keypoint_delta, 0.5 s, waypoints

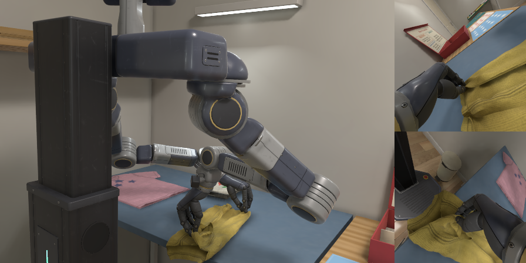R 10 451 950, 26 96 -9, -87 28 41, 0, tips 17 46 121, 22 58 126, 4 54 125, -12 51 121, -28 52 109. L 187 458 1157, 31 94 -13, -83 34 44, 0, tips 15 -42 124, 21 -53 126, 2 -47 125, -13 -47 122, -27 -49 110. Base. Camera 484, 1 16 99, 100 -4 0

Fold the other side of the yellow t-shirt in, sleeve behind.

R514495494481511507441508527t498481503i498507499m500511501r500515500l500515500 L506496498468508517480511510t499506500i500496499m501490500r500490500l499489500
